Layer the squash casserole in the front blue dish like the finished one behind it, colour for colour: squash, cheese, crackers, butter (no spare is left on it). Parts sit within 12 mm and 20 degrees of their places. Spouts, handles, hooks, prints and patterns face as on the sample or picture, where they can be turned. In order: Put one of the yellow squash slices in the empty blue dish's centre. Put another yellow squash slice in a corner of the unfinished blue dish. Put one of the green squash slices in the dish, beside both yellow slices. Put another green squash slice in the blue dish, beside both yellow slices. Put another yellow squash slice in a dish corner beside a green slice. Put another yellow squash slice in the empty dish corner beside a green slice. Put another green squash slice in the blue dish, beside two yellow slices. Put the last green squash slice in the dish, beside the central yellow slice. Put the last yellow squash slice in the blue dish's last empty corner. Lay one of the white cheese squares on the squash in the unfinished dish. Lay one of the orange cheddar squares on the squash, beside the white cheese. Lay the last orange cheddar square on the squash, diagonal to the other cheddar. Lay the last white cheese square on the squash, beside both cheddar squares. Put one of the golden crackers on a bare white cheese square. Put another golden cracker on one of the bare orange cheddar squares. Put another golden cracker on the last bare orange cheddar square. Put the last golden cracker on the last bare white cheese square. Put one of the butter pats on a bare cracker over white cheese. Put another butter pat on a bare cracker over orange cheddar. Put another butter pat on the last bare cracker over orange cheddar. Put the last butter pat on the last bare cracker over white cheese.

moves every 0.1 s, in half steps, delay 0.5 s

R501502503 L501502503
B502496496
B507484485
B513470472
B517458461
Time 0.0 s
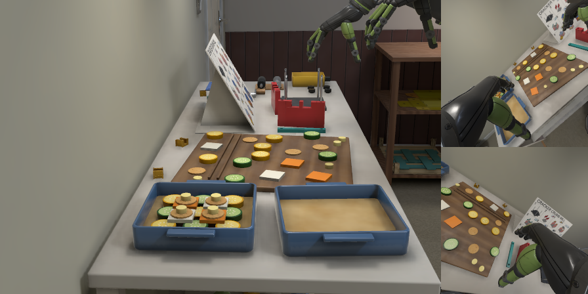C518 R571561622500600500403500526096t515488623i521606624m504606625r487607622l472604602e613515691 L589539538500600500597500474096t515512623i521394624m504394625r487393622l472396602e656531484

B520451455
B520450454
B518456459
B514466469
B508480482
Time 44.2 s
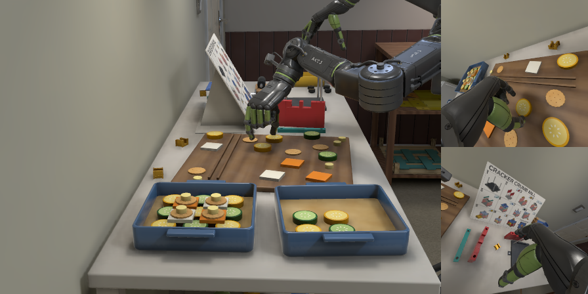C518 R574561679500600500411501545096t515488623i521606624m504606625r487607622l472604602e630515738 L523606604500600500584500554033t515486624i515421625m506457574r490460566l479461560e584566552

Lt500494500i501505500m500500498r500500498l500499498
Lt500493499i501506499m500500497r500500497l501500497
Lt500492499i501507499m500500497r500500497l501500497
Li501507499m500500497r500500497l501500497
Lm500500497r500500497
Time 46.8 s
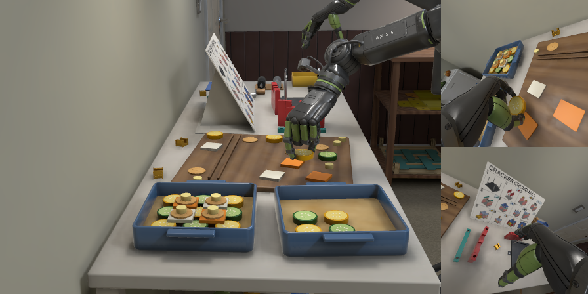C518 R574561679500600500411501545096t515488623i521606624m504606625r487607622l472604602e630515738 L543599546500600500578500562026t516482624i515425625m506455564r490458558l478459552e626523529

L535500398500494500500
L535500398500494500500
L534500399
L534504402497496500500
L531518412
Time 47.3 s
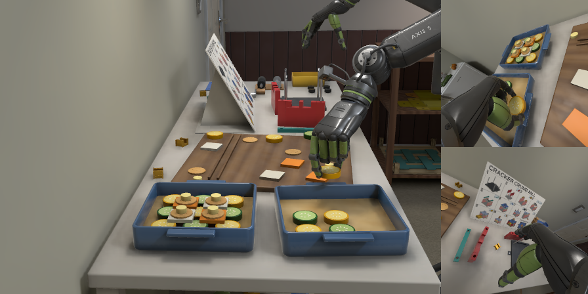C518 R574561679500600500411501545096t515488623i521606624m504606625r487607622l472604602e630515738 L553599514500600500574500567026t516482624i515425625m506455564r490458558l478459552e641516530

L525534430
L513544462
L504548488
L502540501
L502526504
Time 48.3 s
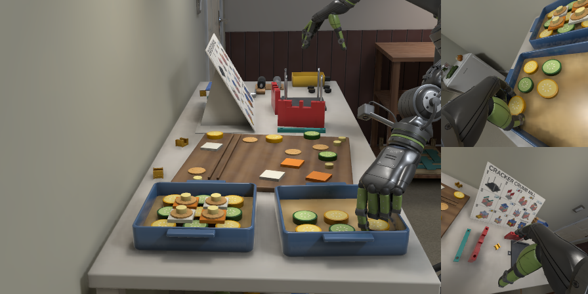C518 R574561679500600500411501545096t515488623i521606624m504606625r487607622l472604602e630515738 L565610479500600500571500570026t516482624i515425625m506455564r490458558l478459552e641525527

hold
L498500503
hold
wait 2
Lt500497500i500504500
L502498501t499500500i500501500
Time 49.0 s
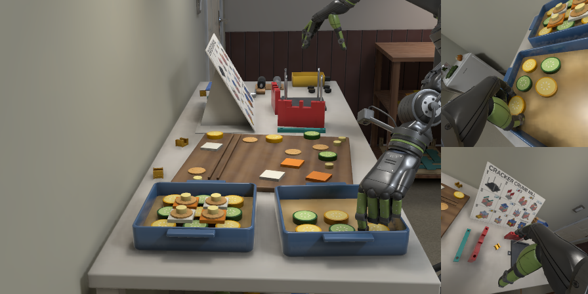C518 R574561679500600500411500545096t515488623i521606624m504606625r487607622l472604602e630515738 L566611479500600500571500570026t516482624i515425625m506455564r490458558l478459552e641525527

Lt500502500i500498500
L500494503t500504500i500496500
L500484503
L502470504m500500502r500501502l500501501
L499454517i500499500m500501505r500500502l501502503
L492444539i500499500m500500506r501503504
L487458571500504500500m500500506r501502504l501502503
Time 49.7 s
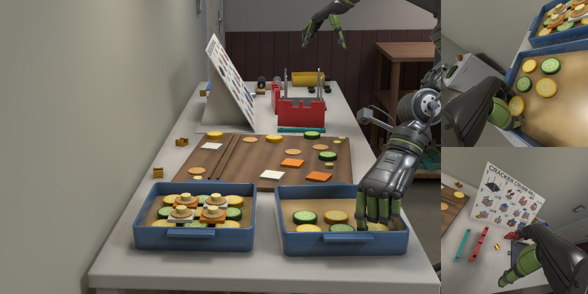C518 R574561679500600500411501545096t515488623i521606624m504606625r487607622l472604602e630515738 L565611479500600500571500570029t515483624i515424625m506455564r490458558l478459552e641525527

L481480598500508500500m500500505l500501503
L477494609503514500500r500500502l500500502e503478510
L476500611503518500500m500500502r500500502l500500502e502490504
L477502609500522500500e499496502
L477502612500526500500
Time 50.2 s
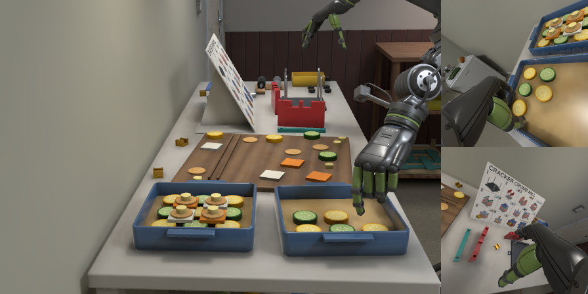C518 R574561679500600500411500545096t515488623i521606624m504606625r487607622l472604602e630515738 L564600485500600499572500570033t515486624i515421625m506456569r490460561l479461555e644519529

L476502611502528501500r499499501l500499501
L477502609503530500500
L476502611501530498500r500499501
L476502611500528500500
L477502609502528501500
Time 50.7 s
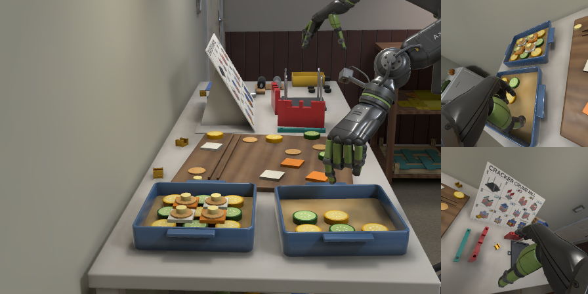C518 R574561679500600500411500545096t515488623i521606624m504606625r487607622l472604602e630515738 L557598514500600499582500557033t515486624i515420625m506456574r491461565l479462558e644513531

L479500611500528500500
L479500611500528500500
L477502609502528501500
L477502609502528501500
L477502609500530500500
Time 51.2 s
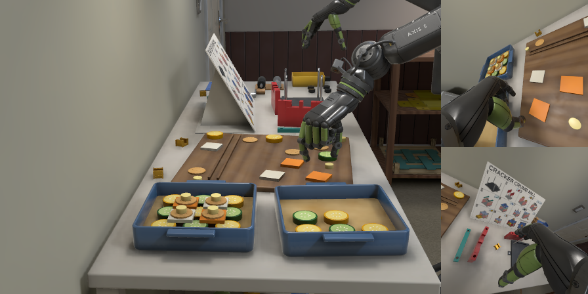C518 R574561679500600500411501545096t515488623i521606624m504606625r487607622l472604602e630515738 L549598547500600500595500530033t515486624i515420625m506456574r490460566l478461559e637517530

L478502608500530500500
L477500609500528500500
L477500609500528500500
L478502608502528501500
L478504605502526501500
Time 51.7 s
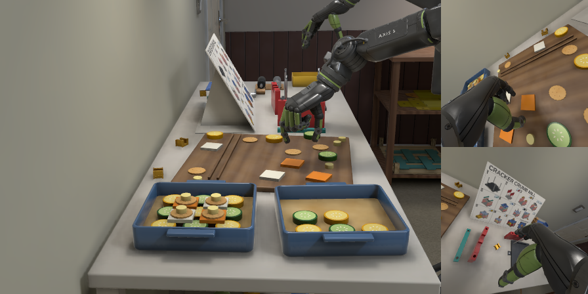C518 R574561679500600500411500545096t515488623i521606624m504606625r487607622l472604602e630515738 L543598575500600500600500506033t515486624i515420625m506456574r490460566l479461559e625524529

L479506601500522500500
L481512585500518500500
L488518567502514501500
L495522542
L499522520500502500500
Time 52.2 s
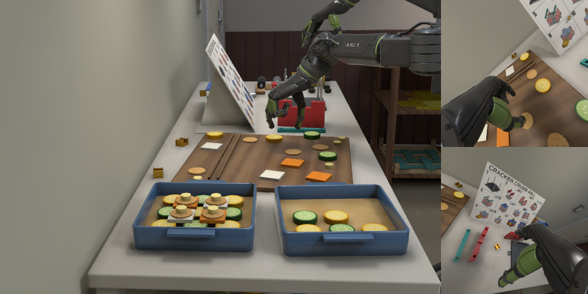C518 R574561679500600500411500545096t515488623i521606624m504606625r487607622l472604602e630515738 L536598607500600500597500477033t515486624i515420625m506456574r490460566l479461559e599549536

L502514507
hold
L502500501
hold
L502502501
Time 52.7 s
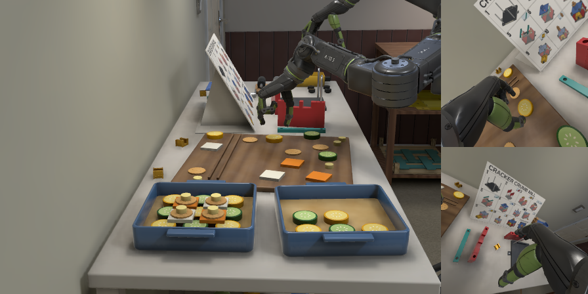C518 R573561679500600500411501545096t515488623i521606624m504606625r487607622l472604602e630515738 L532603622500600500594500467033t515486624i515420625m506456574r490460566l479461559e589562545

L502512501
L503524500
L503534500
L503536500t500495500i500505500
L502528501
L502518501t500495500i500505500
L502508501t500499500i500502500
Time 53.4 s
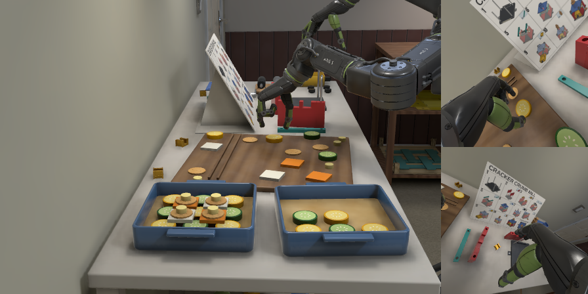C518 R574561679500600500411501545096t515488623i521606624m504606625r487607622l472604602e630515738 L532605623500600500594500467033t515486624i515420625m506456574r490460566l479461559e589563546

Lt500494499i500505499m500500498r500500498l500500499e500494497
Lt500493499i500506499m500500497r500500497l501500497
Lt500492499i501507499m500500497
Lt500493499m500500497r500500497l501499497
Li501507499m500500497r500500497
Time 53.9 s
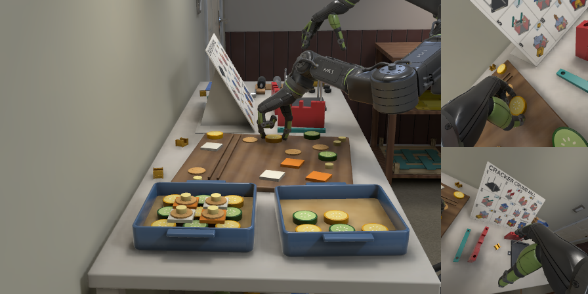C518 R574561679500600500411501545096t515488623i521606624m504606625r487607622l472604602e630515738 L532612623500600500594500467027t515483624i515424625m506456574r490460566l479461559e589565546

Lm500500497l500500498
Lm500500497r499500497l500500498
L503502500
Lm500500497r500499498l500499498
L504502501
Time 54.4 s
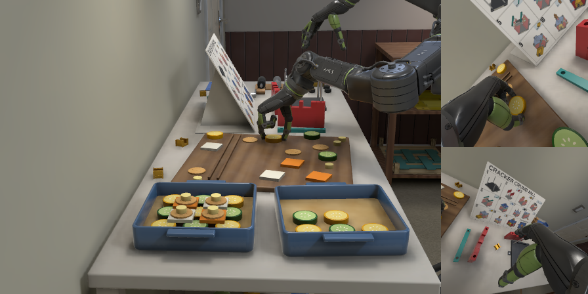C518 R574561679500600500411501545096t515488623i521606624m504606625r487607622l472604602e630515738 L532612623500600500594500467026t515482624i515425625m506456570r491460563l479460556e589564546

hold
Lr499499499
hold
L502496501
L502484501
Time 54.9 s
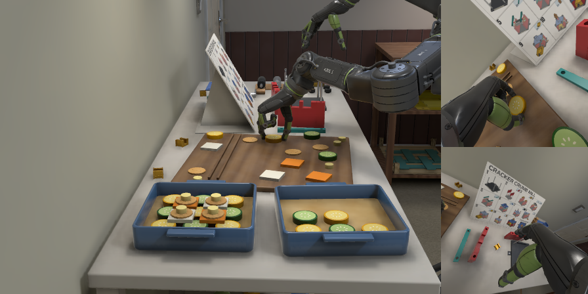C518 R574561679500600500411501545096t515488623i521606624m504606625r487607622l472604602e630515738 L532612623500600500594500467026t515481624i515425625m506456565r490459558l479459553e589564546

L502462494
L502442484500496503500
L504442460499490502500
L504458427500484500500
L505474404500476500500
L505490397500470500500
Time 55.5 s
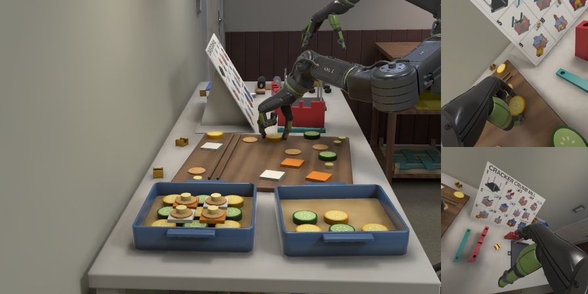C518 R573561679501600500411501545096t515488623i521606624m504606625r487607622l472604602e630515738 L532611623501600500594499467026t515482624i515425625m506456565r490458558l478459552e589564546

L505498397500468500500
L505502397500466500500
L506502395498466499500e556440481
L505502394498466499500
L504500396500466500500
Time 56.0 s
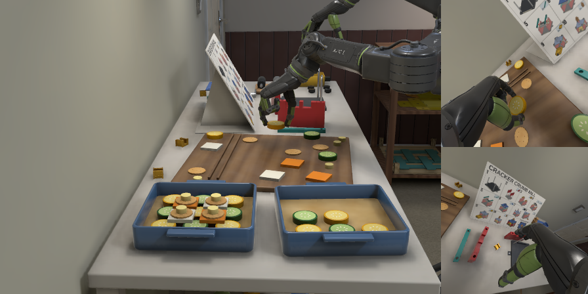C518 R573561679501600500411501545096t515488623i521606624m504606625r487607622l472604602e630515738 L533599607500600500598500479026t515482624i515425625m506456564r490458558l478459552e597551537

L504500396500466500500
L505500397500466500500
L505500397498466499500
L505500397498468499500
L505502397499468502500
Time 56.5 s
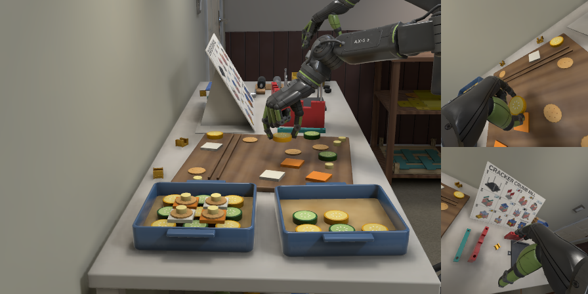C518 R574561679501600500411501545096t515488623i521606624m504606625r487607622l472604602e630516738 L534598578500600500599500510026t515482624i515425625m506456564r490458558l478459552e613533530

L504500396499466502500
L505500397498466499500
L505502397498470499500
L504504398499474502500
L505514407499480502500
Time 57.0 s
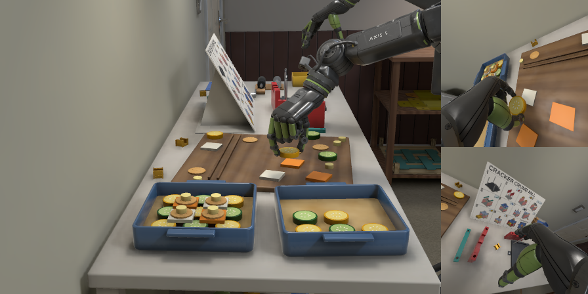C518 R574561679500600500411501545096t515488623i521606624m504606625r487607622l472604602e630516738 L535598546500600500590500544026t515481624i515425625m506456564r490458558l478459552e624523530

L504530424498488499500
L502542453
L502548481
L502542497499500502500
L502530501
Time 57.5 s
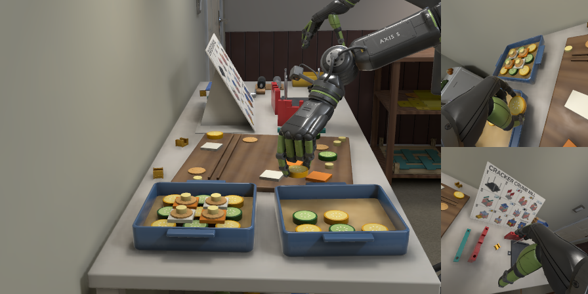C518 R574561679500600500411501545096t515488623i521606624m504606625r487607622l472604602e630516738 L536599520500600500575500566026t515481624i515425625m506456564r490458558l478459552e625522530

L500518503
hold
hold
L503502502t501495500i500505500
L503500502t500498500i500502500
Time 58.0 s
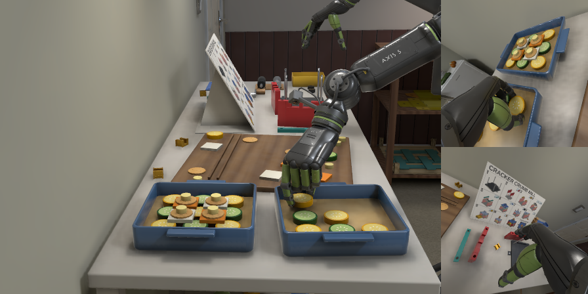C518 R574561679500600500411501545096t515488623i521606624m504606625r487607622l472604602e630516738 L536610508500600500571500570026t515481624i515425625m506456564r490458558l478459552e621526529

L502498501t500501500i500499500
L502496501t500503500i500497500
L502486501t500504500i500497500
L502472501t500503500
L503456510i500498500m500501504r500501502l500501502
L508448519m500500506r501503503l500501503e524484499
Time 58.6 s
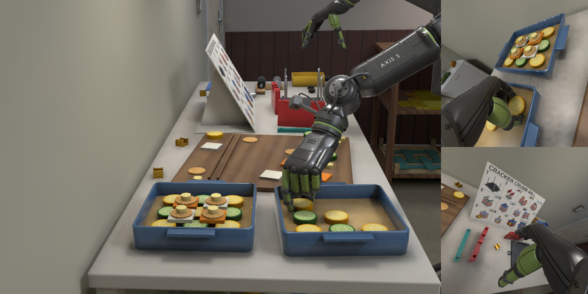C518 R574561679500600500411501545096t515488623i521606624m504606625r487607622l472604602e630516738 L536611509500600500571500570026t515482624i515425625m506456564r490458558l478459552e621526529

L514458534500504500500m500500506r500501506
L518476548500508500500m500500505
L519488556500514500500m500500504l500500502
L521494557500522500500r500500502
L521498557500528500500r500500502
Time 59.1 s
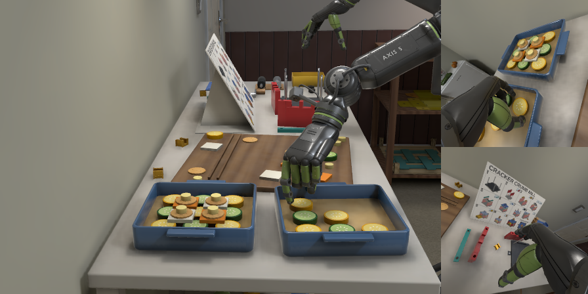C518 R574561679500600500411501545096t515488623i521606624m504606625r487607622l472604602e630515738 L537603510500600500571500570032t515486624i515421625m506457567r490459559l478460553e625523529

L522502556503532500500r500500502l501500502
L522502556503536500500
L519500556500536500500
L519500556500536500500l500500501
L521502557500536500500
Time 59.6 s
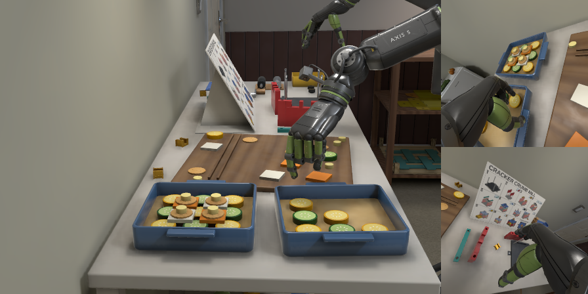C518 R574561679500600500411501545096t515488623i521606624m504606625r487607622l472604602e630515738 L541598522500600499579501562032t515486624i515420625m506457574r490460564l478460557e630519530

L521500557500536500500l500501501
L521500557500536500500
L522500556502536501500
L522502556502536501500
L519502556500534500500
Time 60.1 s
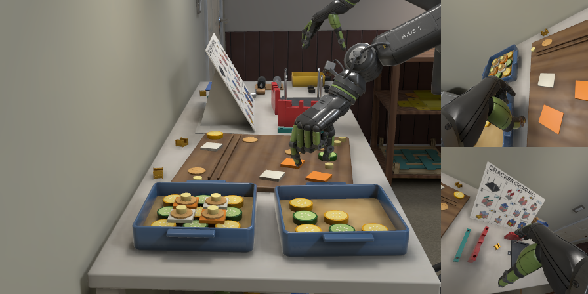C518 R574561679500600500411501545096t515488623i521606624m504606625r487607622l472604602e630515738 L546598538500600500595500530032t515486624i515420625m506456574r490460566l478460559e637515531

L519500556500534500500e502498501
L521502557500536500500e503502500
L521502557500536500500e500508497
L521502557501536498500e499510494
L519502556500536500500
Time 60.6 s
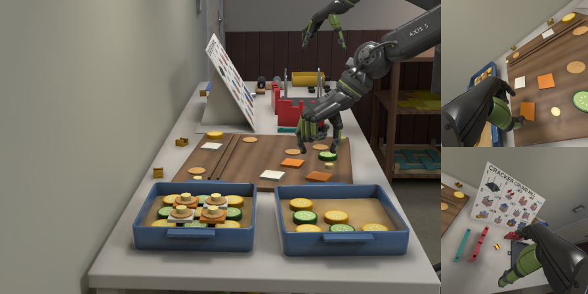C518 R574561679500600500411501545096t515488623i521606624m504606625r487607622l472604602e630515738 L552598554499600500600501495032t515486624i515420625m506456574r490460566l478461560e638512532

L521506557500534500500
L521508557502530501500
L521514555502522501500
L518520548500516500500
L514522534501510498500
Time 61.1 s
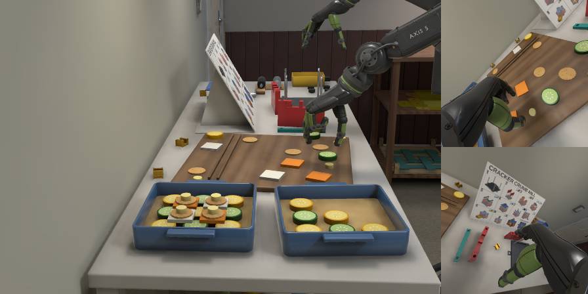C518 R574561679500600500411501545096t515488623i521606624m504606625r487607622l472604602e630515738 L557598567500600500594500466032t515486624i515420625m506456574r490460566l478461560e639513531

L506518518
L504512508
hold
hold
hold
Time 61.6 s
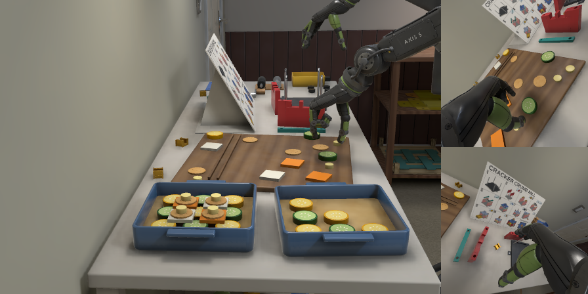C518 R574561679500600500411501545096t515488623i521606624m504606625r487607622l472604602e630515738 L562601582500600500582500443032t515486624i515420625m506456574r490460566l478461560e635517530

hold
hold
L498502499
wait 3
L500512500
L498524499
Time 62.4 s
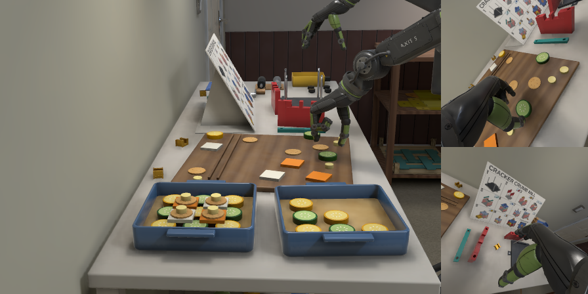C518 R574561679500600500411501545096t515488623i521606624m504606625r487607622l472604602e630515738 L562603584500600501581500442032t515486624i515420625m506456574r490460566l478461560e633517530

L500534500
L502538501t500495500i500505500
L502532501
L502520501t500495500i500505500
Lt500498500
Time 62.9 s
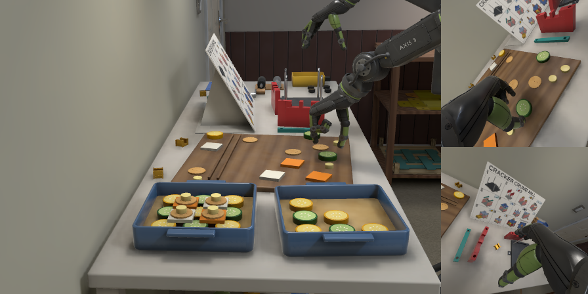C518 R574561679500600500411501545096t515488623i521606624m504606625r487607622l472604602e630515738 L562606584500600500582500442032t515486624i515420625m506456574r490460566l478461560e631518530

L502504501t501494499i501506499m500500498r500500498l501499498
Li501507499m500500497r500500497
Lt500493499i501508499m500500497r500500497l501499497
Lm500500497r500500497
Lm500500497r500500497l500500498
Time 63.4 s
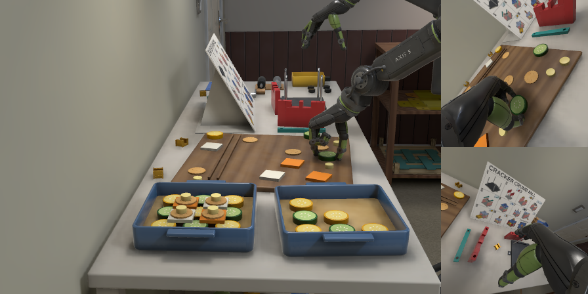C518 R574561679500600500411501545096t515488623i521606624m504606625r487607622l472604602e630515738 L562613583500600501582500442027t515482624i515424625m506456574r490460566l478461560e628522529

L502500501m500500497r500500497l500500498
L502488501
L500472500m500500497r500499497l500499498
L502454491499498502500
L503444480499492502500
L503452461500486500500
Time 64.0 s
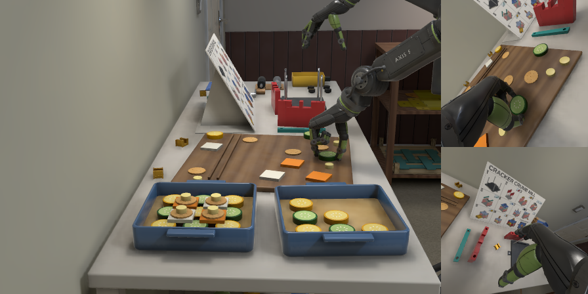C518 R574561679500600500411501545096t515488623i521606624m504606625r487607622l472604602e630515738 L562613583500600500582500442026t515482624i515426625m506456569r490460561l479460555e628522529

L504468444500480500500t501492499m500499499r500499499l500500499
L503484431500470500500
L504494427500464500500
L504498427498464499500
L504500427498464499500
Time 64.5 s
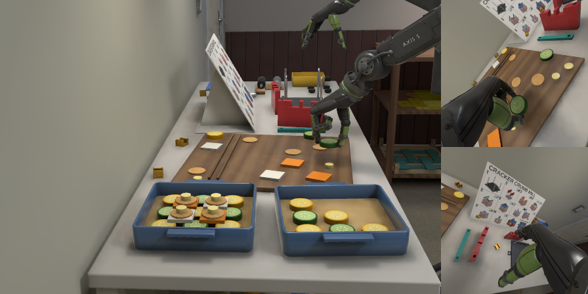C518 R574561679500600500411501545096t515488623i521606624m504606625r487607622l472604602e630515738 L562601578499600500585500447026t515482624i515426625m507456565r490459558l478459553e636514531

L504502427500462500500e514478514
L505502430500462500500e510480513
L506500428500462500500e507484511
L504500427500462500500e509494505
L504502427498462499500e511504499
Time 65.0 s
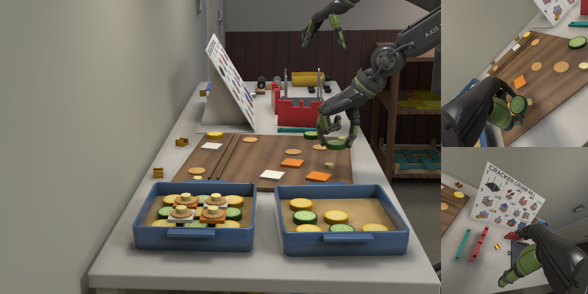C518 R574561679500600500411501545096t515488623i521606624m504606625r487607622l472604602e630515738 L563598560500600500596500473026t515482624i515426625m506455565r490458558l478459552e644508534

L504502427498462499500
L504500427500462500500
L505500430500462500500
L503500428497462500500
L503500428497462500500
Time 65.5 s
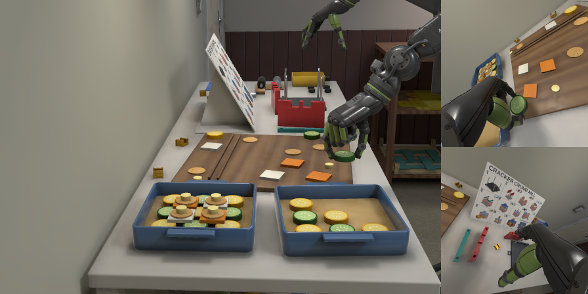C518 R574561679500600500411501545096t515488623i521606624m504606625r487607622l472604602e630515738 L564599538500600500599500512026t515482624i515426625m506455565r490458558l478459552e648504536

L504502427498462499500
L504502427500464500500
L505502430500470500500
L505506430498476499500
L505518433498482499500
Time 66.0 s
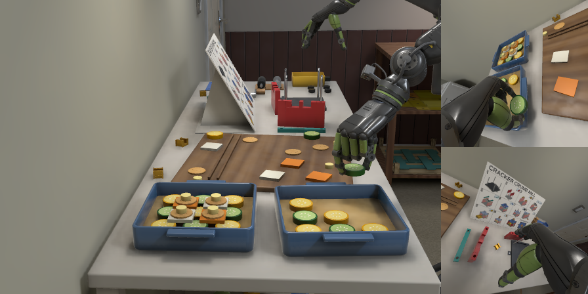C518 R574561679500600500411501545096t515488623i521606624m504606625r487607622l472604602e630515738 L565598517500600500588500547026t515482624i515426625m506455565r490458558l478459552e649508535

L502532443499490502500
L502544466499496502500
L503548490
L502540501
L500526503
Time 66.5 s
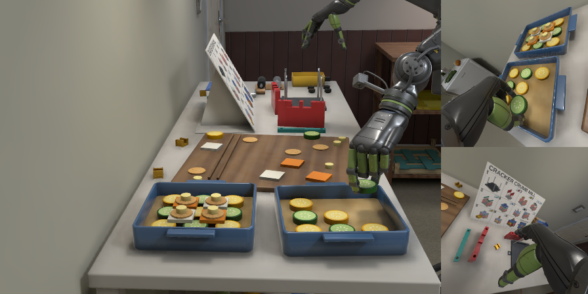C518 R574561679500600500411500545096t515488623i521606624m504606625r487607622l472604602e630515738 L566599499500600500573500568026t515482624i515426625m506455565r490458558l478459552e646510533

L500512503
hold
hold
hold
hold
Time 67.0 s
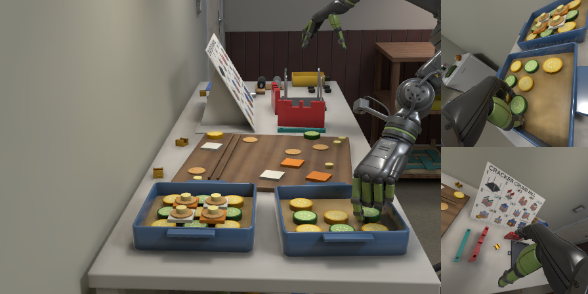C518 R574561679500600500411501545096t515488623i521606624m504606625r487607622l472604602e630515738 L566610493500600500571500570026t515482624i515426625m506455565r490458558l478459552e641516530

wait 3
L503500502t501496500i500503500
Lt499500500i500501500
L500498503t500502500i500498500
L500494503t500504500i500496500
L502484501
L502470504i500497500m500500502r500501502l500500501
L500454516m500501505r500500503l501502503
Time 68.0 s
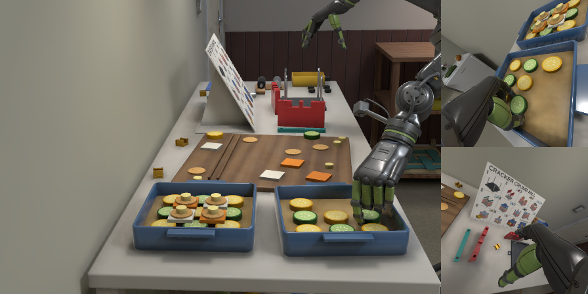C518 R574561679500600500411501545096t515488623i521606624m504606625r487607622l472604602e630515738 L566611493500600500571500570027t515482624i515425625m506455565r490458558l478459552e641517530

L500446533m500501507r500501503l501502503
L498458557500504500500l501502503
L497478577500510500500m500500504r500500502l501501503
L497492587500516500500r500500502l500500502
L496500589501520498500m500500502r500500502l500500502
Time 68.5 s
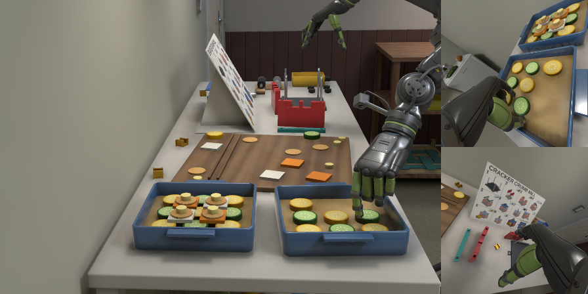C518 R574561679500600500411500545096t515488623i521606624m504606625r487607622l472604602e630515738 L566606494500600500571500570033t515486624i515421625m506455566r490459559l478459553e642515531

L496502589501526498500r500500502
L497502587500532500500r500500502l500500502
L496500589502536501500r500500502
L497502587502536501500r500500502
L497502587500536500500e501502498
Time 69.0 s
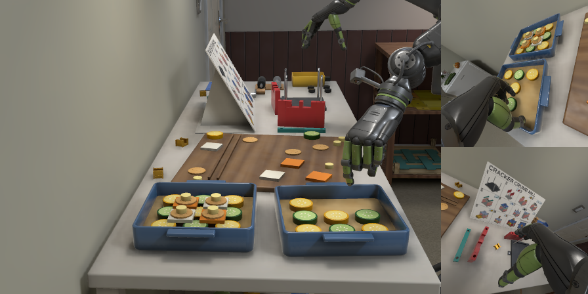C518 R574561679500600500411501545096t515488623i521606624m504606625r487607622l472604602e630515738 L565598512500600499577501563033t515486624i515420625m506456573r490459563l479461557e647508534

L499502588500538500500
L497500587502538501500
L497502587503536500500
L496502589501536498500
L496502589500536500500
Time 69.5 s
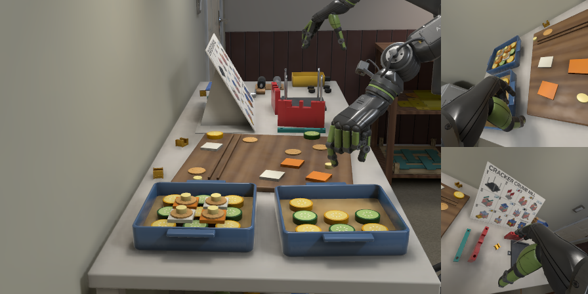C518 R574561679500600500411501545096t515488623i521606624m504606625r487607622l472604602e630515738 L564598538500600499594500533033t515486624i515420625m506456574r490460566l478461560e649508535

L497502587502536501500
L497502587502538501500
L497500587500538500500
L497502587500536500500
L497502587500536500500
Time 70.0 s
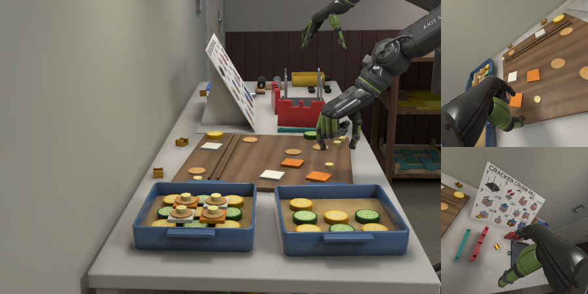C518 R574561679500600500411501545096t515488623i521606624m504606625r487607622l472604602e630515738 L562598562500600499600500498033t515486624i515420625m506456574r490459566l478461560e643508534

L498502586500536500500
L498500586502536501500
L497500587502536501500
L497502587500536500500e435550495
L496504586501534498500
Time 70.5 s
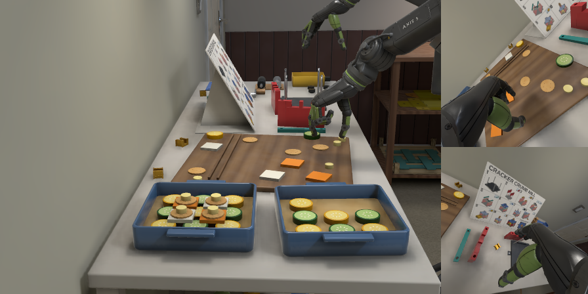C518 R574561679500600500411500545096t515488623i521606624m504606625r487607622l472604602e630515738 L561598583500600499594500467033t515486624i515420625m506456574r490459566l478461560e634509534

L496504586503532500500
L498508586502528501500
L499512576502520501500
L499518563500512500500
L499520543499508502500
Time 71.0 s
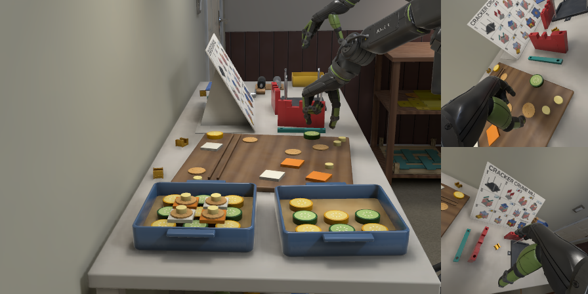C518 R574561679500600500411500545096t515488623i521606624m504606625r487607622l472604602e630515738 L560598607500600499577499437033t515486624i515420625m506456574r490459566l478461560e617518533

L500520523
L503514510
hold
hold
hold
